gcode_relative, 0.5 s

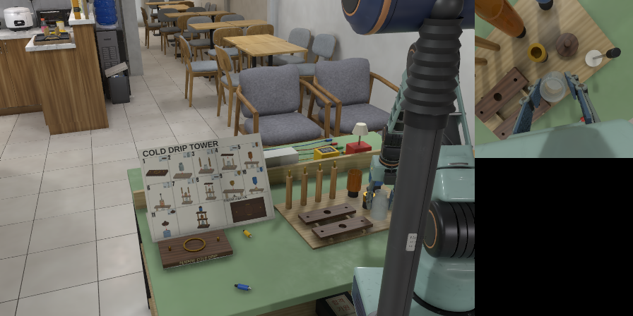R 593 -24 68, 25 -1 -97, -5 -100 0, 55. Base. Camera -659 359 805, 91 6 -41, 6 -100 -2

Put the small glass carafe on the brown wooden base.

G91 G1 X-17.2 Y53.8 Z56.5 A0.0 B0.0 C0.0 S46.7
